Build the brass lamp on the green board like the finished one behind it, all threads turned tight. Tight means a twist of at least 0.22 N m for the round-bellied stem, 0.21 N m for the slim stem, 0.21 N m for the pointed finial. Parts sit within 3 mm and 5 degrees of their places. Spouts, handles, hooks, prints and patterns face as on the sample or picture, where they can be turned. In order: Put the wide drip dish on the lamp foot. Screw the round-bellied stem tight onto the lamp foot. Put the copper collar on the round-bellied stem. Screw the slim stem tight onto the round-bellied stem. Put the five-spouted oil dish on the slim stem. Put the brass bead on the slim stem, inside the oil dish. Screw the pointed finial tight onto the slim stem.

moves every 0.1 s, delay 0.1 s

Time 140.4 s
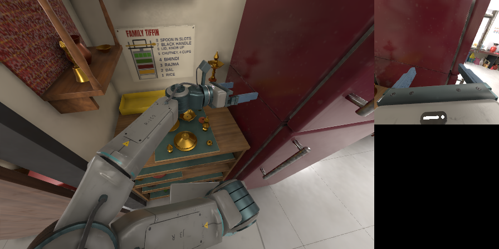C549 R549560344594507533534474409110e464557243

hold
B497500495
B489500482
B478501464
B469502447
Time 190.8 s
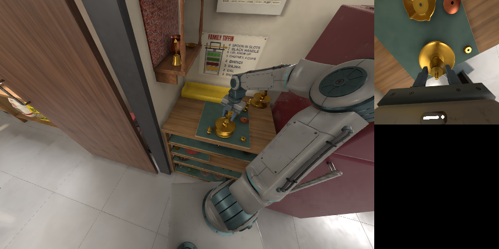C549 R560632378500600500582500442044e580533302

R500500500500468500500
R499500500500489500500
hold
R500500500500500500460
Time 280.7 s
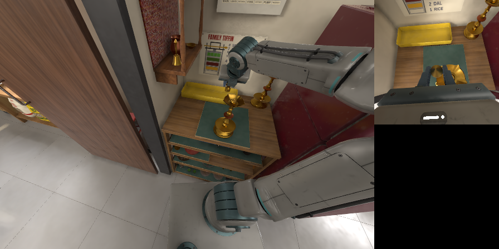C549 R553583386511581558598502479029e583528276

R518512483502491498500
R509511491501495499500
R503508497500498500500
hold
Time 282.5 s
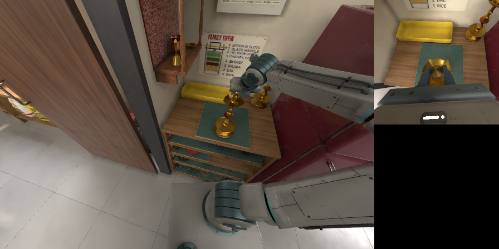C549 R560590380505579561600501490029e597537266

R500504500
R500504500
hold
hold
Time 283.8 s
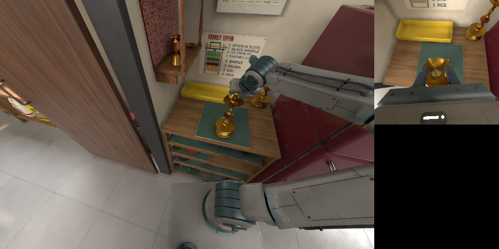C549 R560590379505579561600501491044e598538265

R499483493493500501500
R499485495490500501500
R499489498486500502500
R500494500483500502503
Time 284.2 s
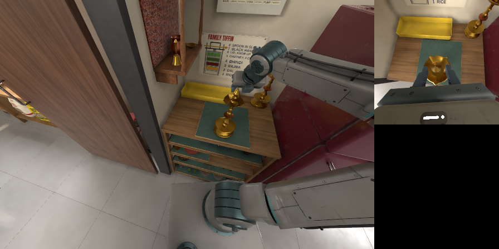C549 R560583376504584554600501491044e598538267

R500496501481500502500
R500497502481500501505
R500497503482500501500
R500497504482500502500
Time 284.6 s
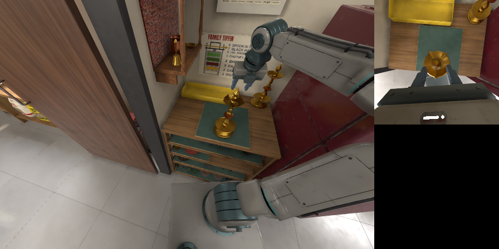C549 R560581377502596529600501491049e594536279

R501497503484500502500
R500498503486500501500
R500498501490501500500
R500499501494500500500
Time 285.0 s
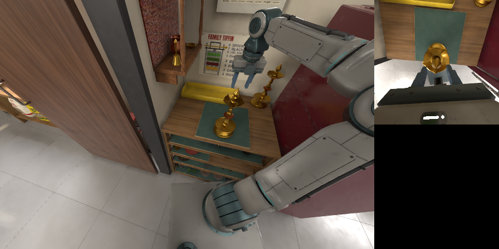C549 R560580378499600506600501491049e590536293

R501499500497500500500
hold
hold
hold
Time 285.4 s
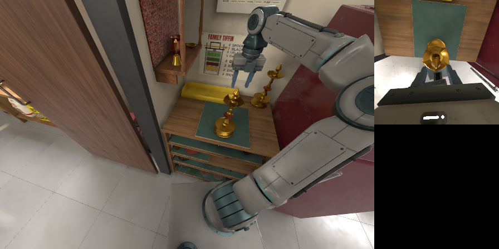C549 R560579378499600499600501490049e589537297

R500505500
R500512500
R500520500
R500525500
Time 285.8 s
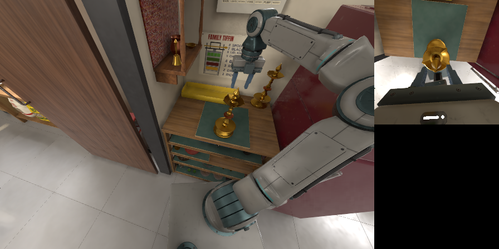C549 R560582378499600499600500490049e590537297

R500524500
R500520500
R500513500
R500507500
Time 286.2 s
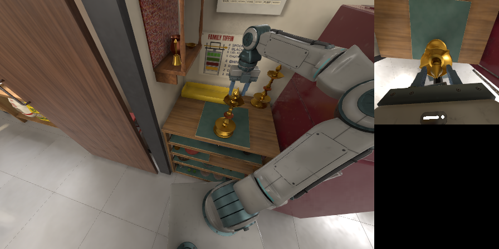C549 R560592378499600499600500490049e592539297

R500503500
hold
hold
R499500500500500500460
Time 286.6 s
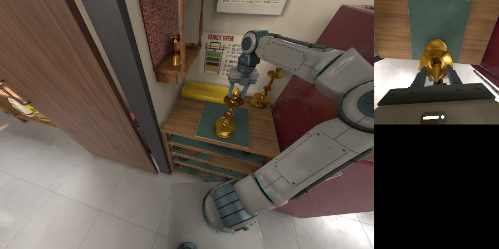C549 R560594378499600499600500490049e593539297

R499500500500500500460
R500500500500500500460
R500500500500500500490
R500500500500500500490
R500500500500500500490
R500501500
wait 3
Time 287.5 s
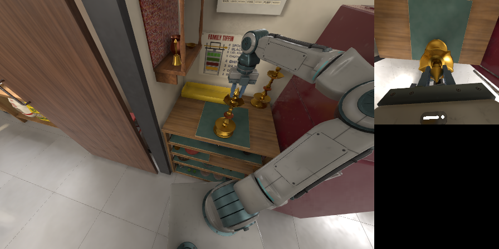C549 R560594378499600499600501490029e593539297

hold
R500501500500523500500
R500501500500546500500
R500501500500556500500
R500501500500556500500
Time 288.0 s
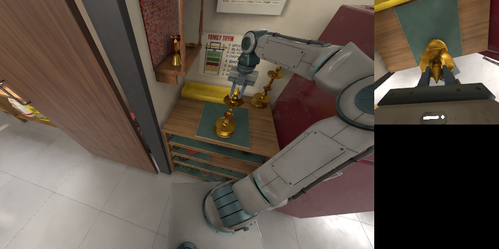C549 R560594378499600499586500449029e588535295

R500501500501556500500
R500501500501556500500
R500501500500556500500e475488496
R500501500500556500500
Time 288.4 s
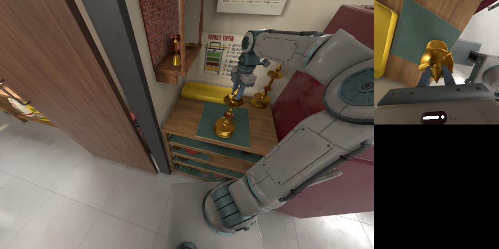C549 R560594378499600500519500402029e576527292

R500501500500556500500
R500501500500556499500
R500501500500556499500e483494499
R500501500500556500500
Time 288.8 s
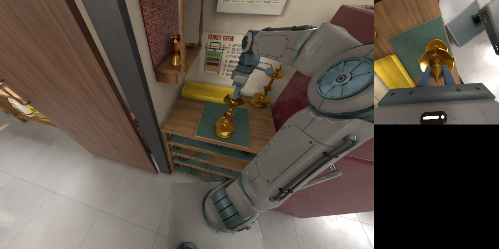C549 R560594378499600500440499420029e565523291

R500501500500556500500
R500501500500556499500
R500501500500556500500
R500501500500556500500
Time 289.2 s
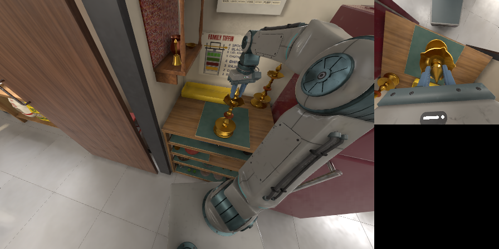C549 R560594378499600500400499491029e559522291

R500501500500556500500e494499501
R500501500500556500500
R500501500500556500500
R500501500500556500500
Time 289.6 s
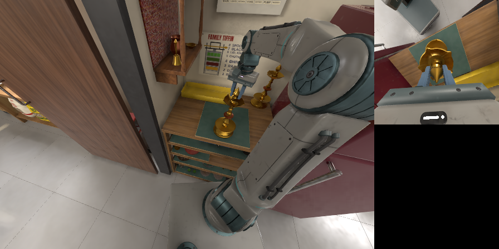C549 R560594378499600500427499568029e556521291

R500501500500556500500
R500501500500556500500
R500501500500556500500
R500501500500556500500
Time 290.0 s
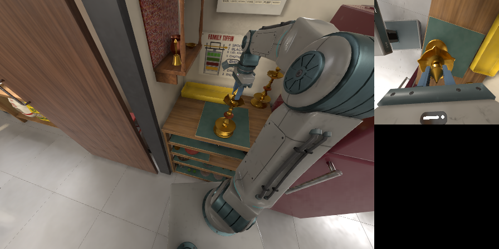C549 R560594378499600500501500600029e552520291

R500501500500556500500e499500501
R500501500500556500500
R500501500500556500500
R500501500500552500500
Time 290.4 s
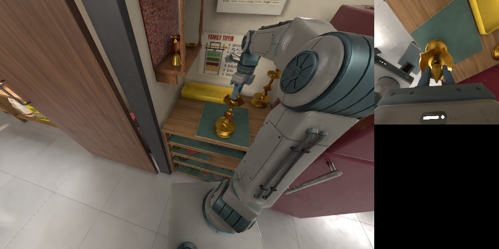C549 R560594378500600500575500566029e551520291

R500501500500533500500
R500501500500512500500
hold
hold
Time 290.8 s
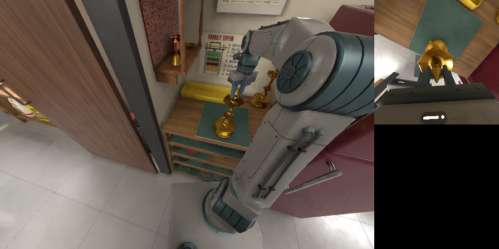C549 R560594378500600500595500531029e550520292

R500501500500500500515
hold
hold
hold
R500499500500487500500
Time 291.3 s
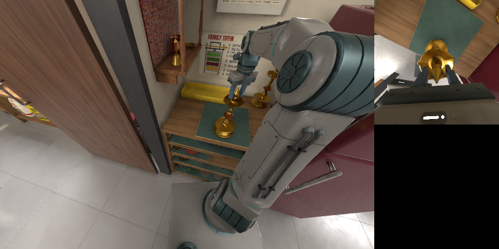C549 R560594378500600500595500531044e550520292

R500500500500465500500
R500500500500449500500
R500500500500444500500
R500500500500444500500e508501499
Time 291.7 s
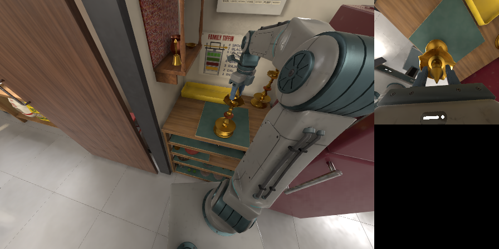C549 R560594378500600500572500569044e550520292

R500500500500444500500
R501500500500444500500
R500500500500444500500
R500500500500444500500
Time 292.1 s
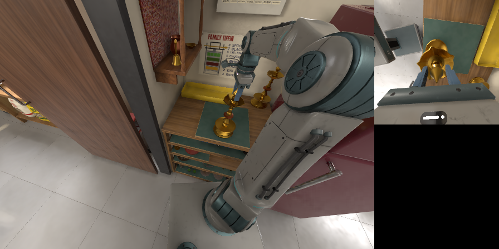C549 R560594378499600500497500600044e553520291

R500500500499444500500
R500500500500444500500e509502500
R500500500500444500500
R501500499500444500500
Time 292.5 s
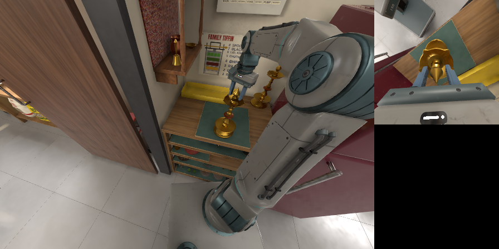C549 R560594378499600500424499565044e555521291

R500500500500444500500
R500500500500444500500e511502500
R500500500500444500500
R500500500500444500500
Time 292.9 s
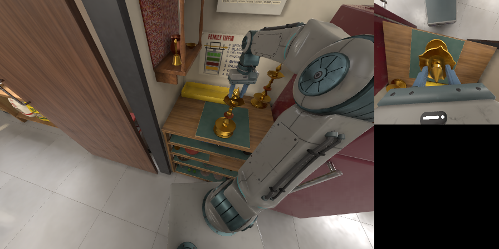C549 R560594378499600500401499487044e559522291

R500500500500444499500e514504500
R500500500500444499500
R501500500500444500500
R500500500500444500500e521507501
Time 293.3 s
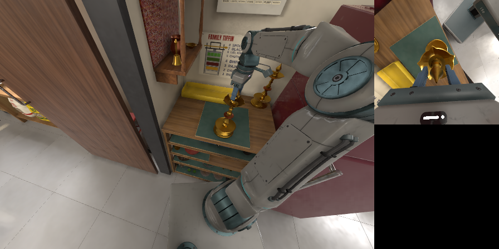C549 R560594378500600500443500418044e565523291

R499500500500444500500
R500500500500444500500
R500500500500444500500
R500500500500444500500e529516505
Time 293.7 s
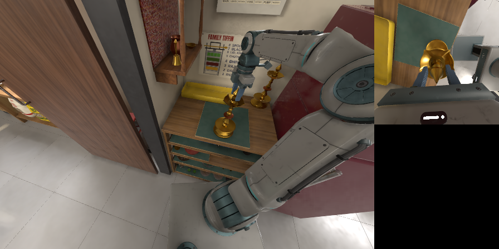C549 R560594378499600500524500403044e574527291

R500500500500444500500
R501500500500444500500
R500500500500444500500
R500500500500457500500
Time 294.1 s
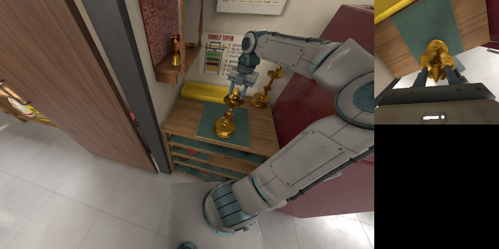C549 R560594378499600500588501453044e586534294

R500501500500479500500
R499500500
hold
R500500500500501500460
